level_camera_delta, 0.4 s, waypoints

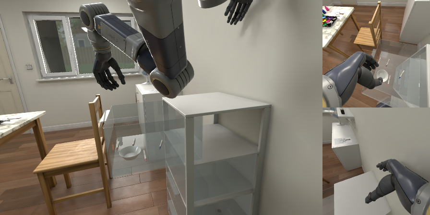R 315 -206 761, -42 88 20, 50 4 86, 96, tips 15 -12 123, 21 106 124, 4 106 125, -13 107 122, -28 104 102. L -174 49 617, 45 88 13, 74 -29 -60, 37, tips 15 -21 124, 21 -73 126, 4 -73 125, -12 -74 122, -28 -75 109. Camera 389, -1 25 97, 100 5 0

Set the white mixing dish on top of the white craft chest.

R500500500 L512556522481545511501t500500500i500500500m500500500r500500500
